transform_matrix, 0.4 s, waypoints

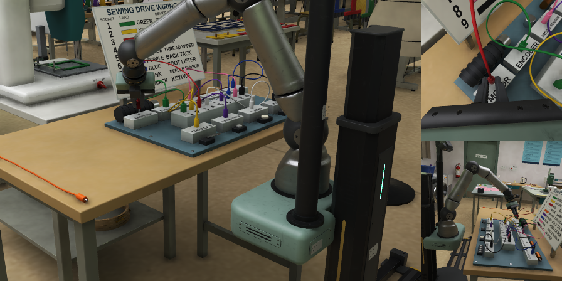R 575 110 83, 41 -42 -81, -71 -71 1, 12. Base. Camera -645 1133 539, 63 -70 -34, -74 -67 1
matrix: 0.573 -0.707 0.414 0.575 -0.566 -0.707 -0.424 0.110 0.593 0.008 -0.806 0.083; gripper: 0.012
base: 0.000 0.000 0.000

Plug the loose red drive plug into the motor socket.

matrix: 0.567 -0.707 0.422 0.575 -0.571 -0.707 -0.417 0.110 0.593 -0.004 -0.805 0.075; gripper: 0.000
